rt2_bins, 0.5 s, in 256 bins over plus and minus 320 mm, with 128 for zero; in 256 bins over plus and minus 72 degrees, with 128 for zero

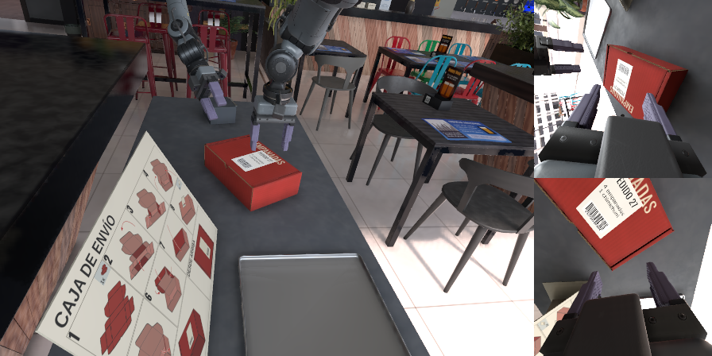R 364 -165 190, 1 5 -100, 99 -16 0, 72. L 283 71 192, 22 -78 -59, -16 57 -81, 69. Base. Camera 52 -827 566, 36 75 -55, 93 -36 12

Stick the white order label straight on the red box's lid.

0 128 127 128 128 128 128 0 128 128 128 128 128 128 0 128 128 128
